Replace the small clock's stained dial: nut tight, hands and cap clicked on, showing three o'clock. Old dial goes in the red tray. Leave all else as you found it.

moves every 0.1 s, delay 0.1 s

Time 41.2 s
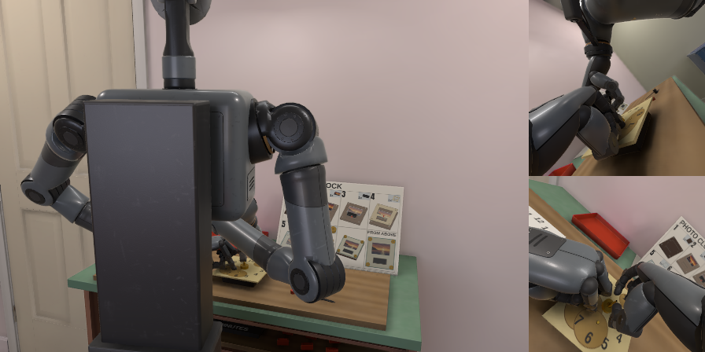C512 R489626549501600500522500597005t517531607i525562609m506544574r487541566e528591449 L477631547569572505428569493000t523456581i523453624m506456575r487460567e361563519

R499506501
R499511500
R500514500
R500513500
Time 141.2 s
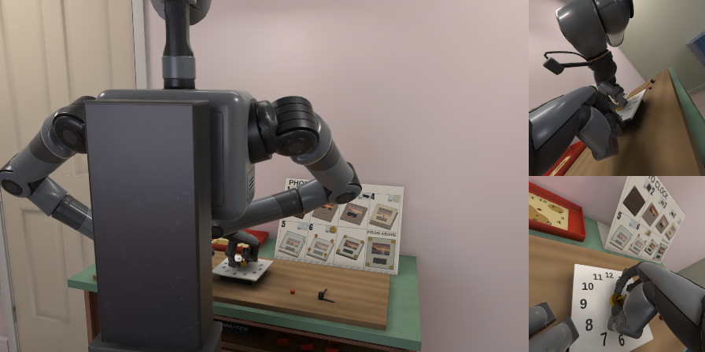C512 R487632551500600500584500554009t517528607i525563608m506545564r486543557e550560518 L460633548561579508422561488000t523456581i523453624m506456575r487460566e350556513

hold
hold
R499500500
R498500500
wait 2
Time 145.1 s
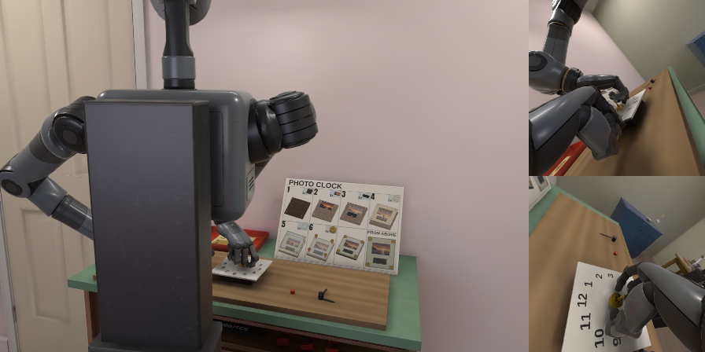C512 R484632551499600500568500426018t517522607i526570609m506544575r487540566e515519542 L460633548561579508422561488000t523456581i523453624m506456575r487460566e350556513

hold
hold
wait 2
Rt500505500i500495500
hold
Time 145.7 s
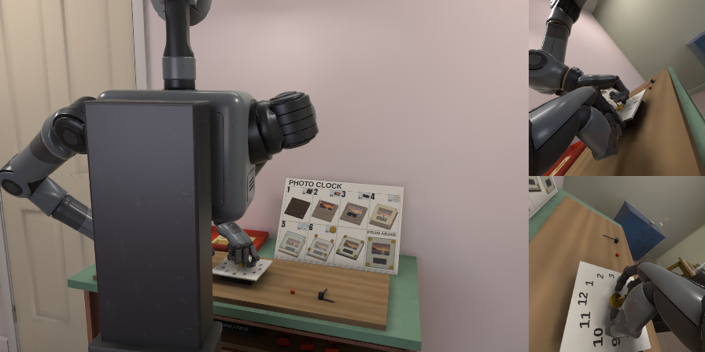C512 R484632551500600500568500426018t517522607i526570609m506544575r487540566e515519542 L460633548561579508422561488000t523456581i523453624m506456575r487460566e350556513

Ri500495500
Ri500495500
Rt500497500i500495500
Rt500499500i500499500
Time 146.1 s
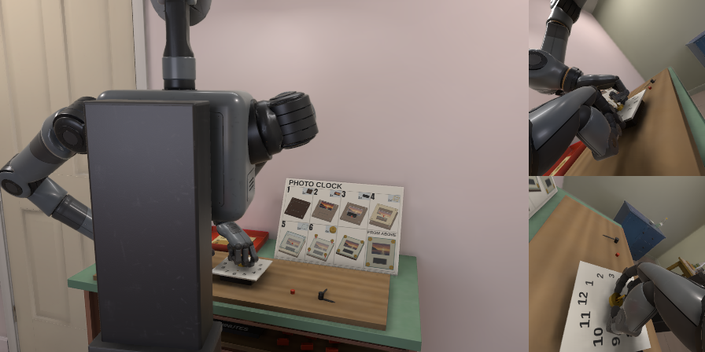C512 R484632551500600500568500426012t517525607i525564609m506544575r487540566e515519542 L460633548561579508422561488000t523456581i523453624m506456575r487460566e350556513

Rt500503499i500497498m500500498r500501498
Rt501508498i500494496m500500497r500500497
R500500500500506500500t501508497i500493496m500500497r500500497
R499500500500517500500t501509497i499491496m500500497r500500497
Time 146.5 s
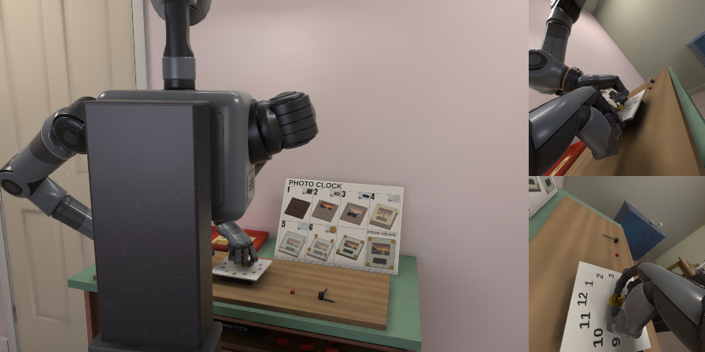C512 R484632551500600500565500424009t517527607i525563608m506544572r487540564e515520542 L460633548561579508422561488000t523456581i523453624m506456575r487460566e350556513

R499500501500532500500m500500497r500500497
R499500501500546500500m500500497r500500497
R500500501500553500500m500500497r500500497
R500500502500555501500m500500497
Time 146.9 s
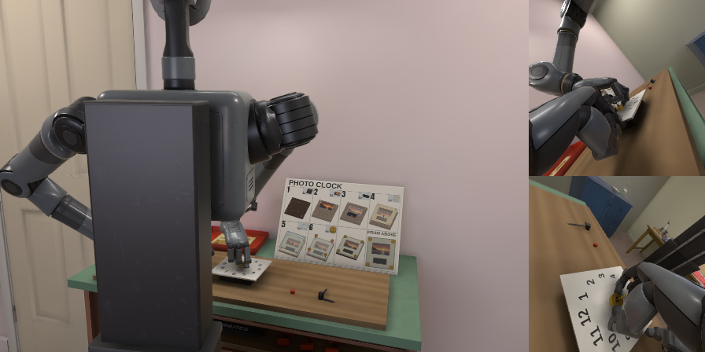C512 R484632551500600500508500400009t516528607i525563609m506544568r487540560e527524541 L460633548561579508422561488000t523457581i523453624m506456575r487460566e350556513

R501500502500557501500m500500497r500501498
R501500502500557500500e546499483
R501501502500556500500i499490496m500500497r500501498
R501501502501556500500
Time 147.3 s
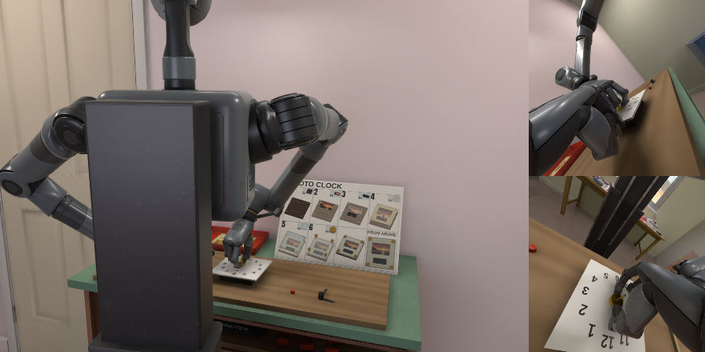C512 R484632553501600500430500429008t516528607i525563609m506544565r487541558e547524534 L460633548561579508422561488000t523457581i523453624m506456575r487460566e350556513

R502500502501557501500
R502501501501557501500i499491496m500501499r500501499
R502501501501556500500
R502500500501556500500
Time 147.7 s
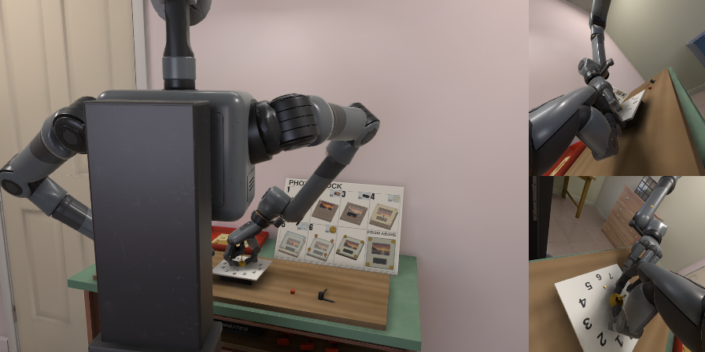C512 R485632553501600500400501506009t516528607i525563609m506545563r486542556e563523524 L460633548561579508422561488000t523457581i523453624m506456575r487460566e350556513

R501500500501556501500
R501500499501556501500
R501500498500556500500
R501500497500556500500
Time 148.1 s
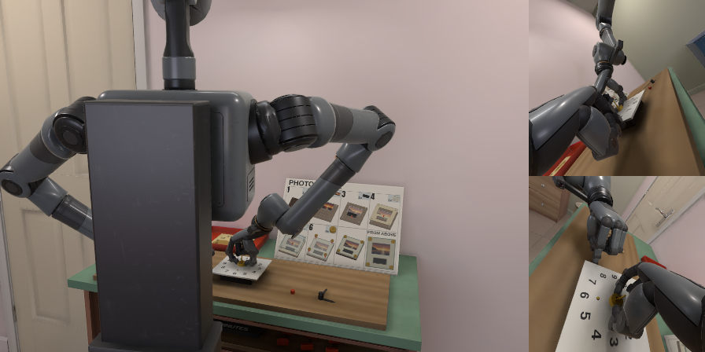C512 R486632554499600500439500579009t516528607i525563609m506545563r486543556e568527518 L460633548561579508422561488000t523457581i523453624m506456575r487460566e350556513

R500500497500556499500e491533501
R500500497500557499500e482536507
R500500497501557499500
R499500497501556499500e471543506
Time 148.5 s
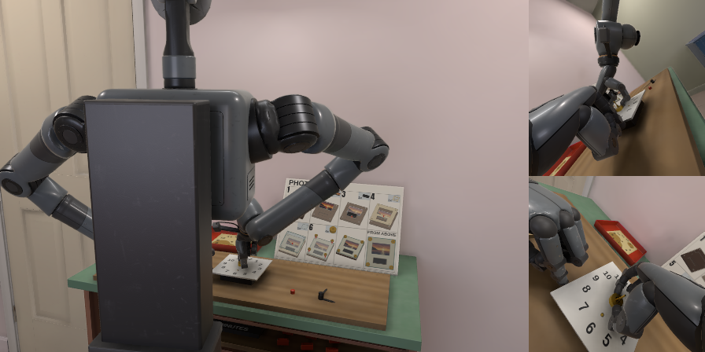C512 R487632553499600500520500598009t516528607i525563609m506545563r486543556e562543518 L460633548561579508422561488000t523457581i523453624m506456575r487460566e350555513

R499500497500551499500
R498500497500543499500e474533501
R498500497500534499500
R498499498500527499500
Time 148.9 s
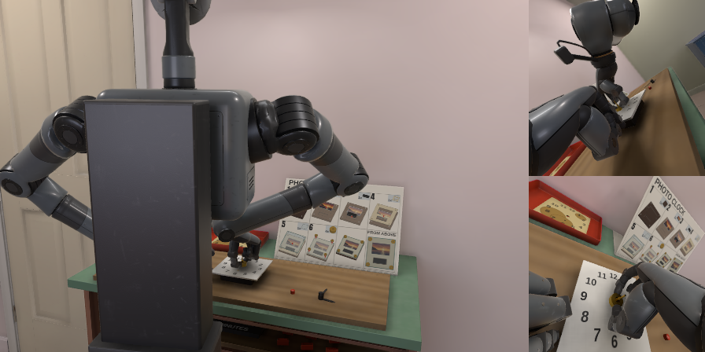C512 R487632552500600500576500565009t516528607i525563609m506545563r486543556e552557519 L460633548561579508422561488000t523457581i523453624m506456575r487460566e350556513

R498499499500519500500
hold
Rt503507497i499490495
hold
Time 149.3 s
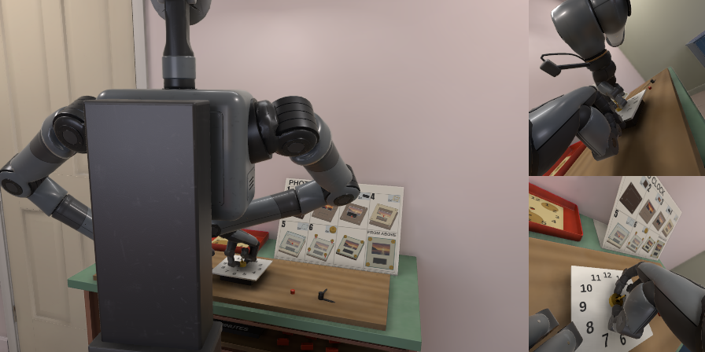C512 R487632551500600500586500551009t516528607i525563609m506545563r486543556e549561517 L460633548561579508422561488000t523457581i523453624m506456575r487460566e350556513

R500500500500500500500
R499499500t502504499i500495498
Rt499500500i500499500
R500499500t500499500i500501500
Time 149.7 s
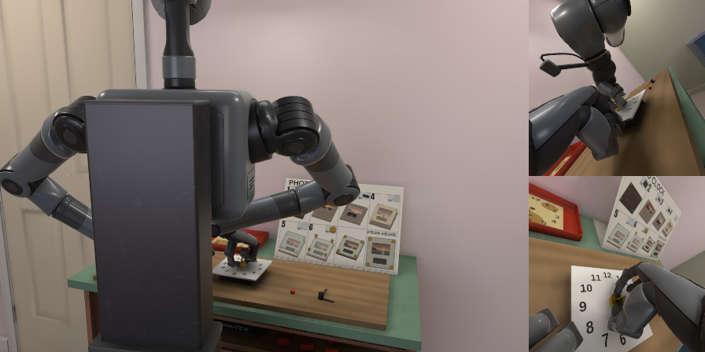C512 R486632551500600500586500551010t516528608i525564610m506545563r486543556e548561517 L460633548561579508422561488000t523457581i523453624m506456575r487460566e350555513

R500499500t500498500i500502500
R500499500500494500500t500497500i500502499e503493504
R501499501500483500500t500497500i500502499
R501500501500469500500t501495500i501506500m500499504r500499504
R501500501500456500500t501497500m500498507r500499505e525467503
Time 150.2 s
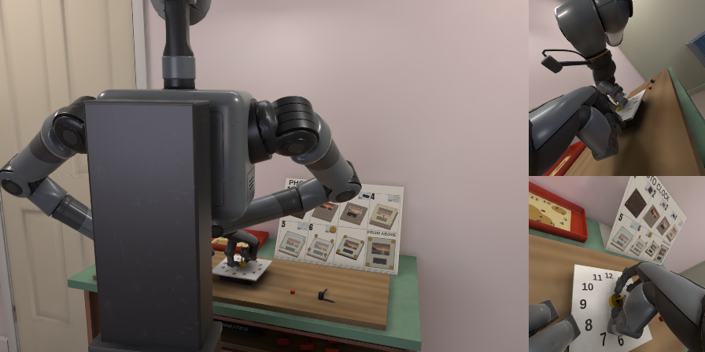C512 R486632552500600500576500565015t516524608i526566609m506545563r486542556e553555519 L460633548561579508422561488000t523457581i523453624m506456575r487460566e350556513

R501500502500448500500m500498508r500499505
R501500502500446500500i500501500m500500506r500499506e528458497
R500500501500446500500m500501505r500499505
R499500501500445501500r500499504e521462493
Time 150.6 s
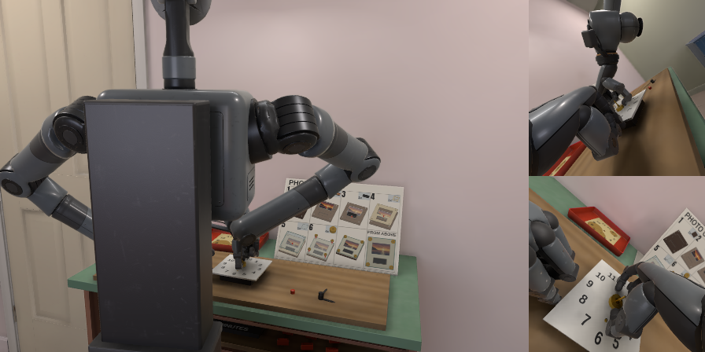C512 R487632553501600500509500600019t517522608i526571609m506543572r487541564e564538518 L460633548561579508422561488000t523457581i523453624m506456575r487460566e350555513

R499501501500445501500
R499500501499445500500m500500501r500500501e508469499
R499500501499445500500
R499500502499446501500
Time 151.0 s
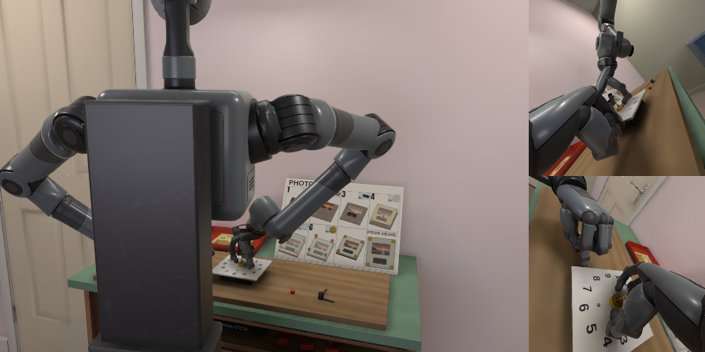C512 R486632553501600501433500574019t517522608i526571609m506544575r487540567e568525518 L460632548561579508422561488000t523457581i523453624m506456575r487460566e350555513

R498500501499446501500 Li500498501
R498500500499445500500
R498500500499445500500e476500522 Li500499500
R498500500499446500500
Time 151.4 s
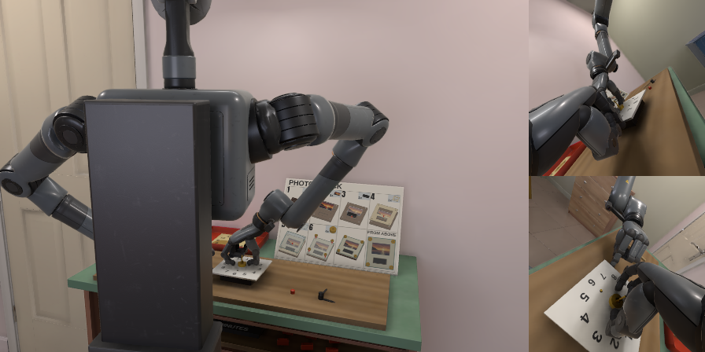C512 R485632553500600501400500501019t517522608i526571609m506544575r487540567e561522525 L460633548561579508422561488000t523456581i524452624m506456575r487460566e350555513

R499500499499446500500 Li500501500
R498499499499446500500 Li500499500
R498500499499446500500 Li500501500
R498500499500446499500
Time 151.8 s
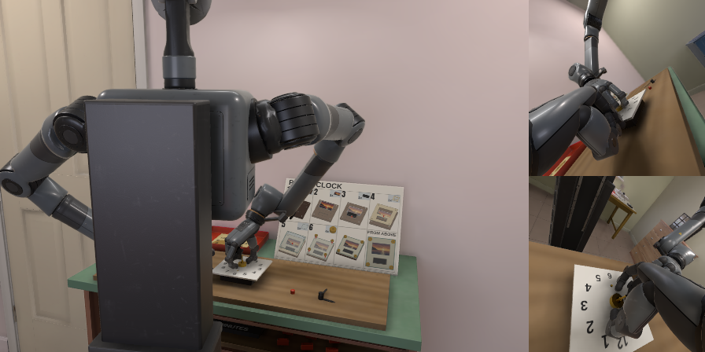C512 R485632552499600500430500428019t517522608i526571609m506544575r487540567e545525535 L460633548561579508422561488000t523456581i524453624m506456575r487460566e350555513

R498500498500446499500
R498499499500445499500
R499500498500445499500e454494512
R500500498500446499500
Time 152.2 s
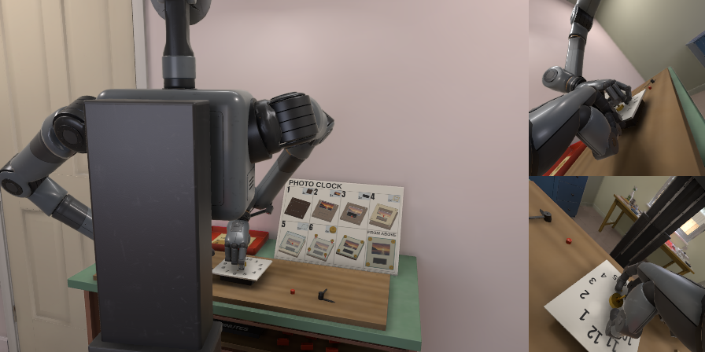C512 R484632552499600501505501400019t517522608i526571609m506544575r487540567e527524541 L460633548561579508422561488000t523456581i523453624m506456575r487460566e350556513

R500500499500452499500
R500500500500462500500
R500500499500476500500
R500500499500490499500
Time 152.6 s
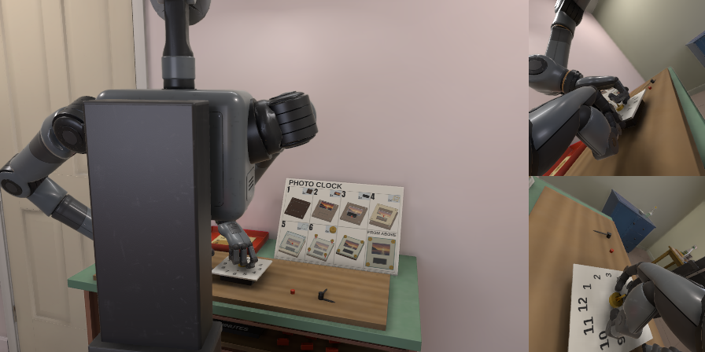C512 R485632551499600500564501424019t517522608i526571609m506544575r487540567e516520542 L460633548561579508422561488000t523456581i523453624m506456575r487460566e350556513

hold
hold
Rt501503500i500497500
Rt500505500i499494500
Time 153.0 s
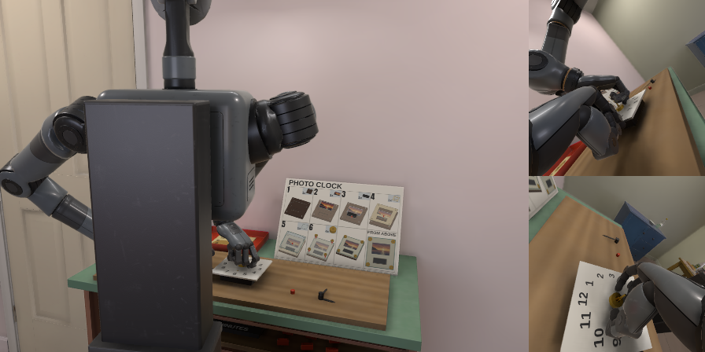C512 R485632551500600500568500427018t517522608i526570609m506544575r487540567e515520542 L460633548561579508422561488000t523456581i523453624m506456575r487460566e350556513

hold
Rt500503500i499494500
Rt501500500i499494499
Rt500498500i500498499
Rt501502498i500496497m500500498r500500498
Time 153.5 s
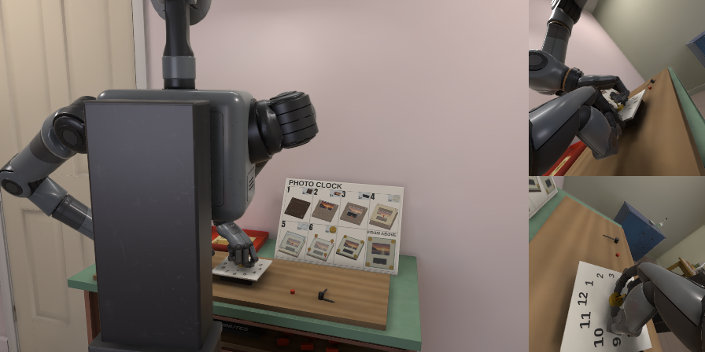C512 R485632551500600500568500426012t517525608i525564610m506544575r487540567e515520542 L460633548561579508422561488000t523456581i523453624m506456575r487460566e350556513

Rt501507497i500493496m500500497r500500497
R500500501500502500500t501508497m500500497r500500497
R499499501500512500500t500509498i499491497m500500497r500500497
R499499500500524501500t501508498i499491496m500500497r500500497
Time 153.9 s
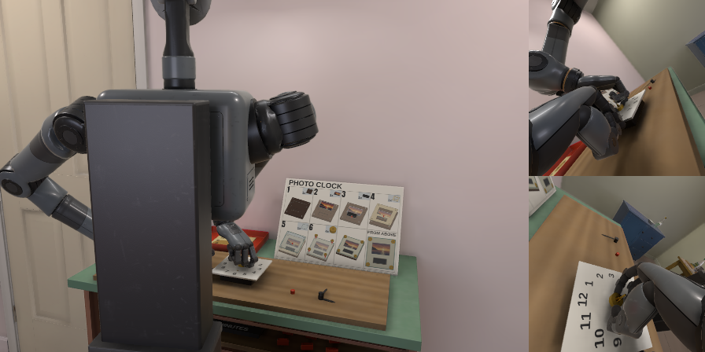C512 R484632551500600500562500422009t517527607i525563609m506544571r487540563e516521542 L460633548561579508422561488000t523456581i523453624m506456575r487460566e350556513

R500500500500539501500i499490496m500500497r500500497
R500500501500550500500t502509497m500500497r500500497
R500500502500555500500m500500497e536506493
R500500502500556501500t503509497m500500497r500501497
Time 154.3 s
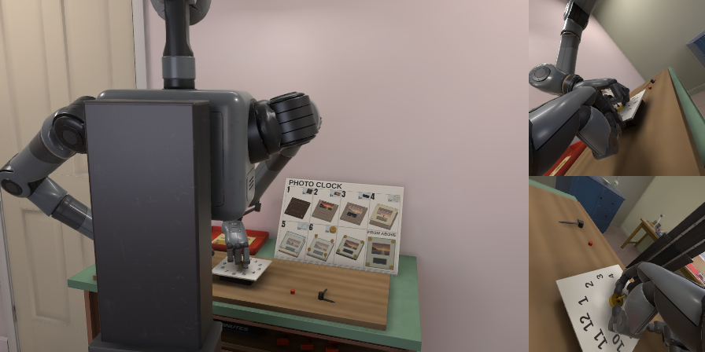C512 R484632552500600500498500400008t515528607i525562609m506544567r487540559e530524540 L460633548561579508422561488000t523456581i523453624m506456575r487460566e350555513

R500500502500557501500
R500500502500557500500m500500497
R501501502500557500500m500501498r500501499
R501500501501557501500
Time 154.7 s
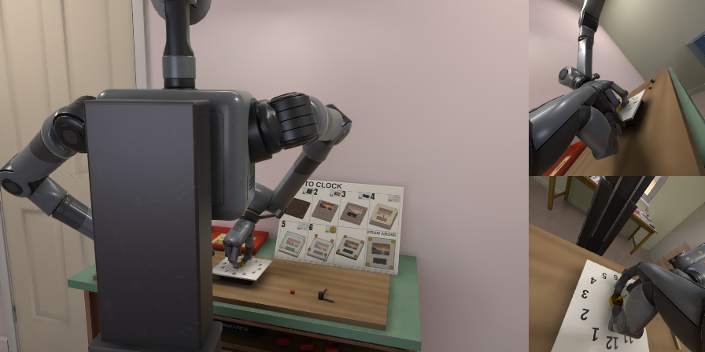C512 R484632553501600500423500437009t516528607i525562609m506544564r487541557e549525533 L460633548561579508422561488000t523456581i523453624m506456575r487460566e350555513

R502500501501556501500
R502500501501556500500
R502500500501557500500
R501500500501557501500
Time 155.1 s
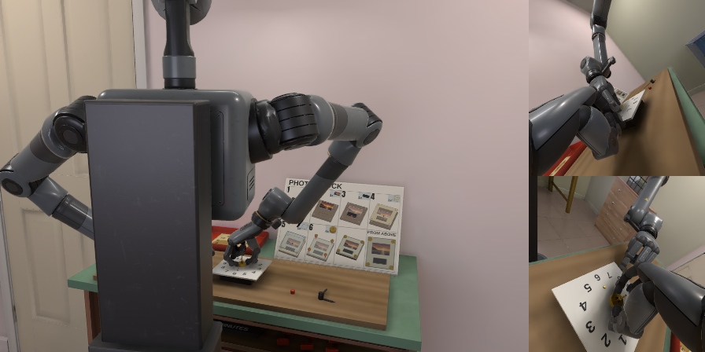C512 R485632554501600500401501517009t516528607i525562609m506545564r487542557e564523522 L460633548561579508422561488000t523456581i523453624m506456575r487460566e350555513

R501500499500556501500
R501500498500556500500
R500499498501557500500
R500499498501557500500
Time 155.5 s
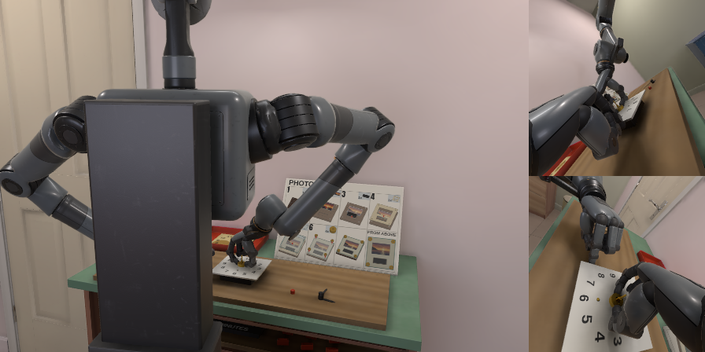C512 R486632553500600500448500585009t516528608i525562609m506545564r487542557e568528518 L460633548561579508422561488000t523456581i523453624m506456575r487460566e350555513

R500499498500556500500e487536503
R500500497500556499500e478538508
R499500497500557499500e473541508
R499499497500556499500
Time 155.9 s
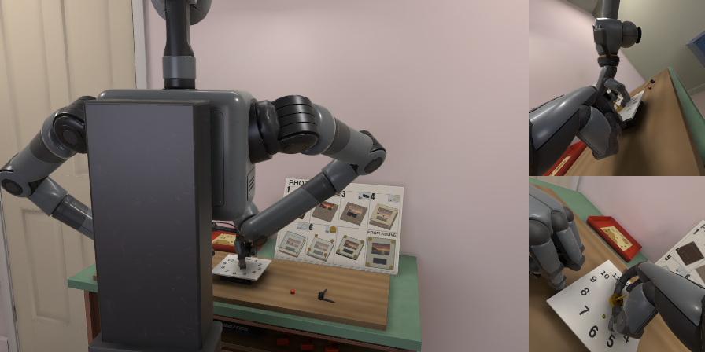C512 R487632553499600500530501595009t516528608i525562609m506545564r487542557e560545519 L460632548561579508422561488000t523456581i523453624m506456575r487460566e350555513

R499499497500548499500e472537501
R499499497500538499500
R498500498500530499500
R498500499500524499500e484517499
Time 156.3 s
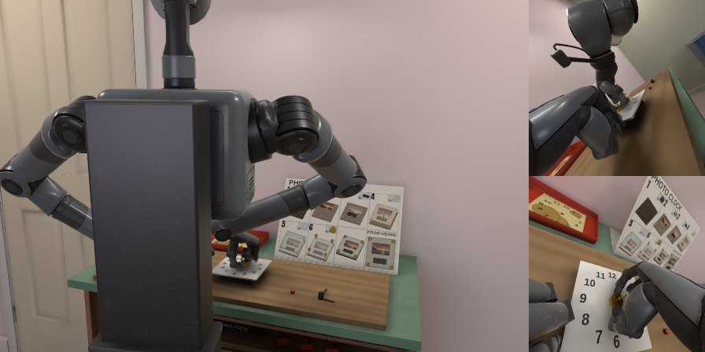C512 R487633552500600500579500561009t516528608i525562609m506545564r487542557e550558518 L460633548561579508422561488000t523456581i523453624m506456575r487460566e350555513

R499499499500514500500
hold
hold
hold
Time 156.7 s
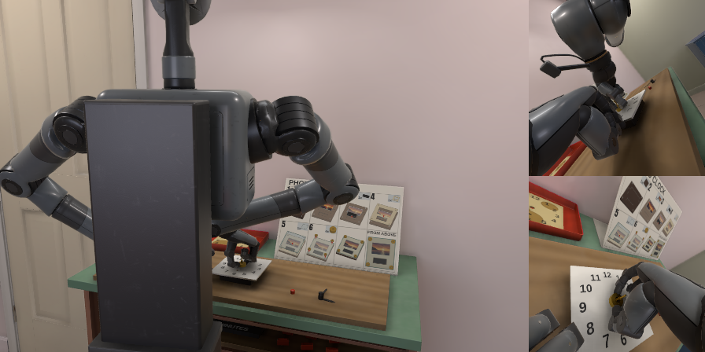C512 R486632551500600500586500550009t516528608i525562609m506545564r487542557e548560518 L460633548561579508422561488000t523456581i523453624m506456575r487460566e350555513

hold
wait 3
R500498500t502504499i499495498
Rt499500500i500499500
R500498500t500499500i500501500
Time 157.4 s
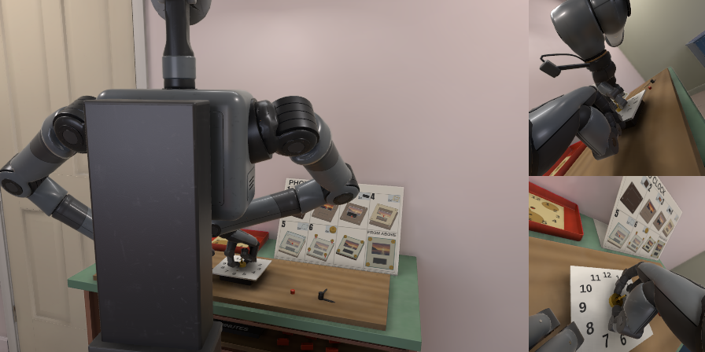C512 R486632551500600500586500551010t515528608i525563610m506545564r487542557e548560518 L460633548561579508422561488000t523456581i523453624m506456575r487460566e350555513

R501498499500498500500t500498499i500502499
R501499499500489500500t501498499i500502499
R501500500500477500500t500497500i500502499
R501500502501462500500t501495500i501507500m500499504r500499504e521472504
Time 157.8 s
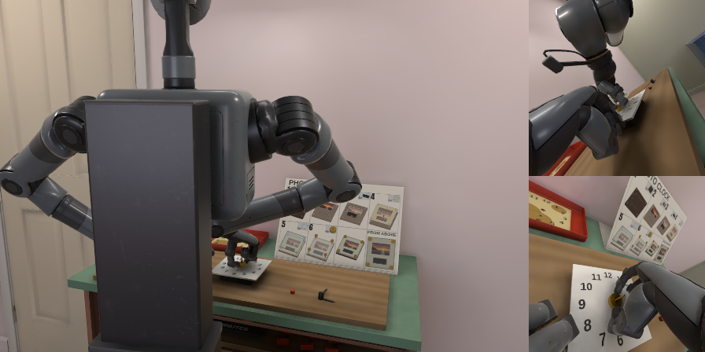C512 R487632552500600500576500565014t516525607i526566609m506545564r487542557e552557518 L460633548561579508422561488000t523456581i523453624m506456575r487460566e350555513

R501500502500451500500t501497500m500499507r500498506
R501500502500447500500i500504500m500499507r500498506e529459499
R500500501500445500500t501500500m500500506r500499505
R499500501500445500500m500500504r500500504e524461493
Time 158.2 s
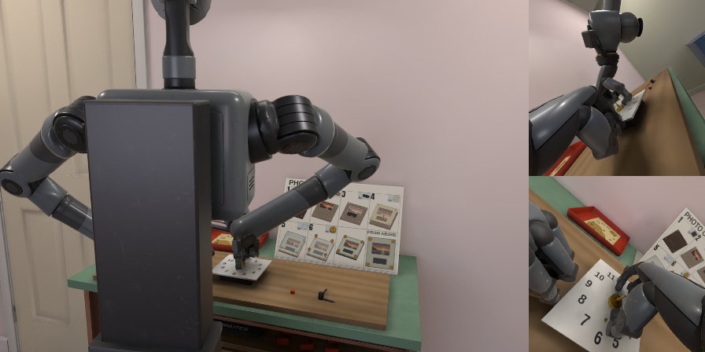C512 R487632553501600500509500600019t517522607i526571609m506543572r487540564e563540519 L460633548561579508422561488000t523456581i523453624m506456575r487460566e350556513

R499500501500446501500m500500503e518463494
R499500501499446501500
R499500501499445500500
R499500501499445501500
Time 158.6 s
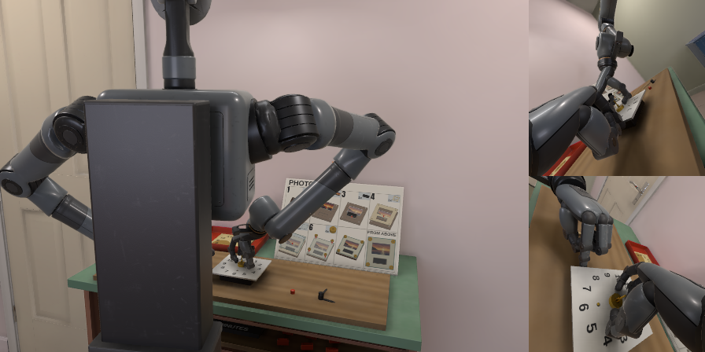C512 R486632553501600501433500574019t517522607i526571609m506543574r487540566e568527518 L460633548561579508422561488000t523456581i523453624m506456575r487460566e350556513

R498500501499446501500
R498500501499446500500
R498501500499445500500e479499520
R498500500499445500500
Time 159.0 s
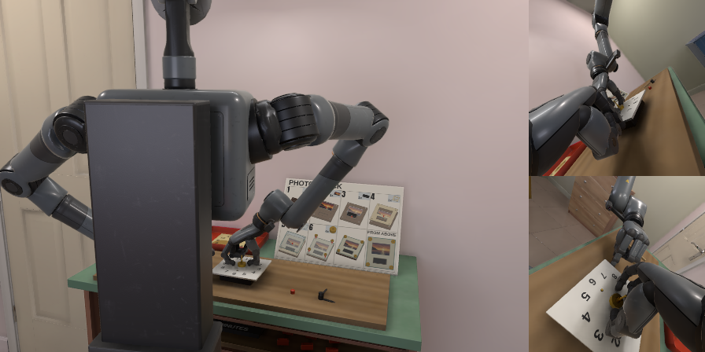C512 R485632553500600501400500501019t517522607i526571609m506543575r487540566e562522524 L460632548561579508422561488000t523456581i523453624m506456575r487460566e350555513

R499501499499446500500
R498500499499446500500
R498500499499446500500
R498499499499446499500
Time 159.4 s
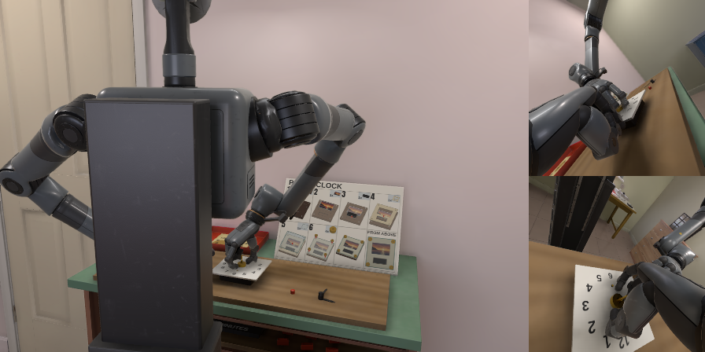C512 R485632552499600501431500428019t517522607i526571609m506543575r487540566e548525533 L460633548561579508422561488000t523456581i523453624m506456575r487460566e351555513

R498500498500446499500
R499500498500446499500e454498517
R499500498500445499500
R499499499500446499500
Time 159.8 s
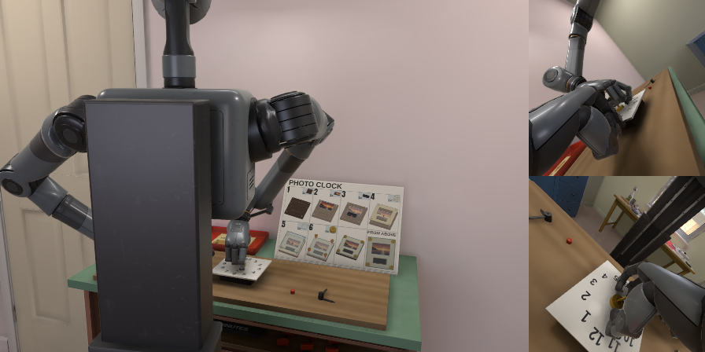C512 R485633551499600501505501400019t517522607i526571609m506543575r487540566e529524540 L460633548561579508422561488000t523456581i523453624m506456575r487460566e350556513

R499499499500448500500
R500500499500457499500e469489504
R500500499500469499500
R500500499500483500500
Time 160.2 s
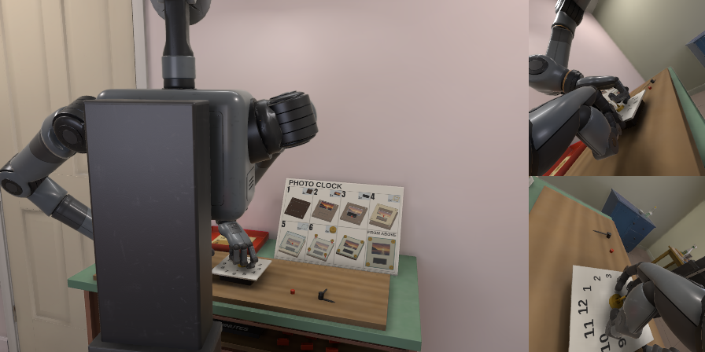C512 R485632551499600500564501423019t517522607i526571609m506543575r487540566e516520542 L460633548561579508422561488000t523456581i523453624m506456575r487460566e350555513

hold
hold
hold
R499500500
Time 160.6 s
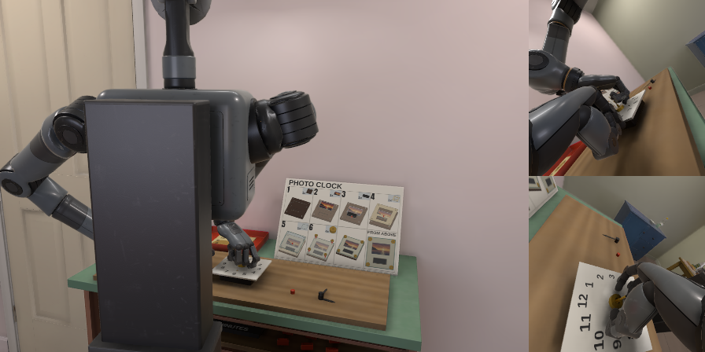C512 R485632551499600500568501426019t517522607i526571609m506543575r487540566e516520542 L460633548561579508422561488000t523456581i523453624m506456575r487460566e350555513

hold
Rt500505500i499495500
hold
Ri499495500
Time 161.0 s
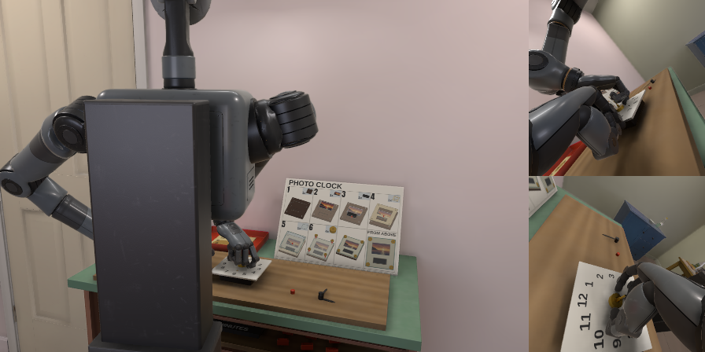C512 R485632551499600500568501426014t517525608i526568609m506543575r487540566e516520542 L460633548561579508422561488000t523456581i523453624m506456575r487460566e350555513

Rt500497500i499495500
Ri499495500
Ri499494500
Rt501503499i500497498
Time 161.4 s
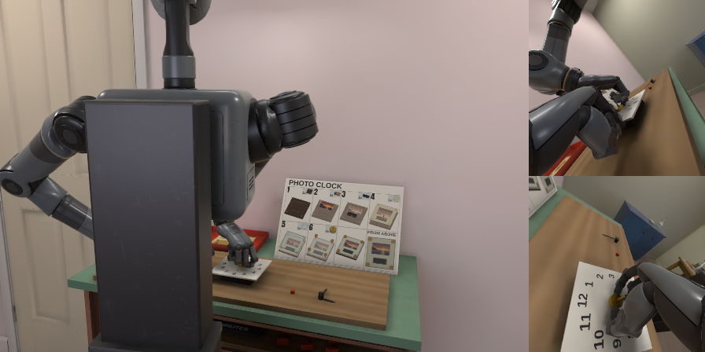C512 R485632551499600500568501426014t517522608i525562610m506543575r487540566e516520542 L460633548561579508422561488000t523456581i523453624m506456575r487460566e350555513

Rt501507498i500495496m500500497r500500498
Rt501508498i500495496r500500497
Rm500500497r500500497
R500500499500506499500t500507498i499491496m500500497r500500497
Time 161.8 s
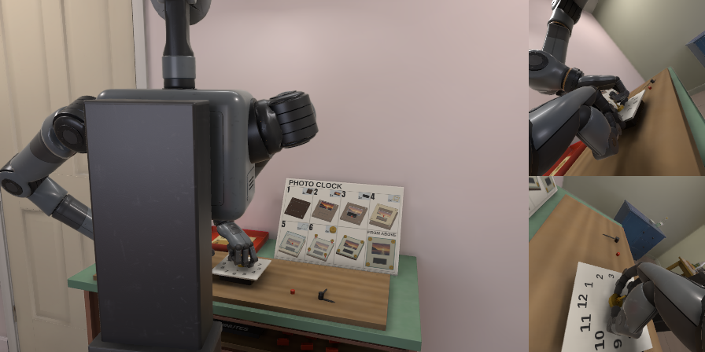C512 R484632551499600500568501426010t517526607i525562608m506543572r487540563e516520542 L460633549561579508422561488000t523456581i523453624m506456575r487460566e350555513

R500500499500517500500t501507498m500500497r500500497
R500500500500531500500m500500497r500500497
R500500501500545500500
R500500502500554500500m500500497r500501497
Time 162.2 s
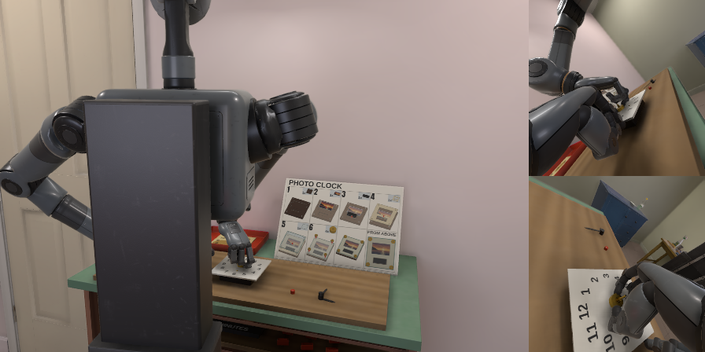C512 R484632551500600500529500404009t516527607i525562609m506544568r487540560e524523541 L460633548561579508422561488000t523456581i523453624m506456575r487460566e350555513

R500501502500556501500t503507497i499490495m500500497e541504490
R500501502500557501500m500500497
R501501502500557500500i499491496m500501498r500501499
R501501502500556500500
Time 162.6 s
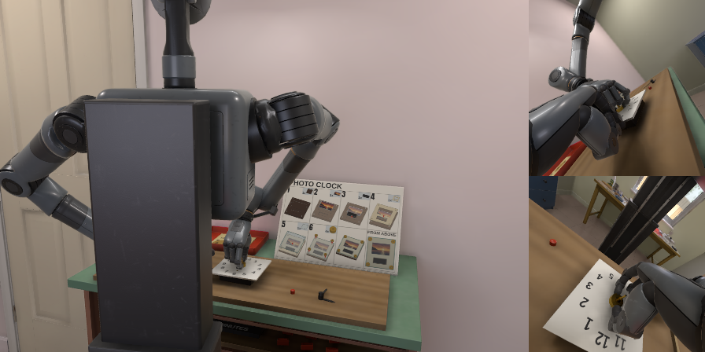C512 R484632552501600500447500415009t516528607i525562609m506544564r487541558e542525536 L460633548561579508422561488000t523456581i523453624m506456575r487460566e350555513

R502501502500556501500
R502501501501557501500
R502501501501557500500
R502500500500557500500
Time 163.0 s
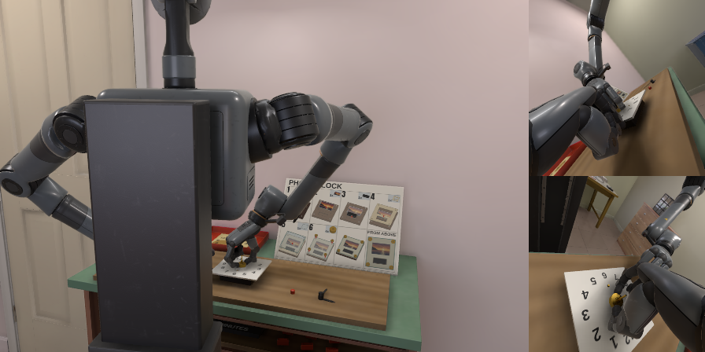C512 R485632553501600500401501484009t516528607i525562609m506545564r487542557e560523526 L460633548561579508422561488000t523456581i523453624m506456575r487460566e350555513

R502500500501557501500
R501500500501556501500
R501500500500556500500
R500500499500557500500
